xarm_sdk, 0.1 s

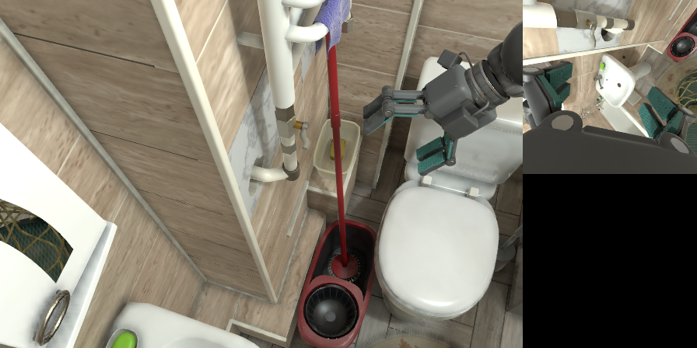R 559 81 1318, 19 68 -71, -54 -53 -65, 112. Camera 269 364 2017, 43 -11 -90, -43 -90 -10
arm.set_servo_cartesian([559.2, 81.4, 1318.1, -137.4, 15.2, -31.6])
arm.set_gripper_position(849)

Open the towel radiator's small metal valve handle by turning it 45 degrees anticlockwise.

arm.set_servo_cartesian([571.9, 93.9, 1314.3, -137.3, 15.2, -31.6])
arm.set_gripper_position(546)
